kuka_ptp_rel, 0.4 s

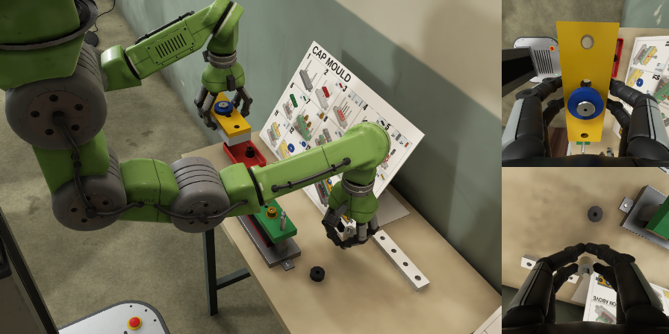R joints 10 2 52 48 136 126 12, 547 -283 93, 1 0 -100, -40 92 -1, 0, tips 18 -6 146, 18 7 146, -18 19 147, -18 -19 147. L joints -15 -23 80 58 116 153 -51, 456 95 182, 0 0 -100, 100 -3 0, 49, tips 18 33 146, 18 -32 146, -18 -32 146, -18 33 146. Torso joints 771. Base. Camera 35 -767 920, 37 63 -68, 87 -48 2

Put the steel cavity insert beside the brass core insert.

R: PTP_REL {A1 -6.11, A2 -17.47, A3 19.29, A4 7.48, A5 -12.55, A6 17.60, A7 -5.71}
L: PTP_REL {A1 -0.02, A2 0.03, A3 0.01, A4 -0.05, A5 -0.03, A6 0.02, A7 -0.01}
L: GRIP(34.2)
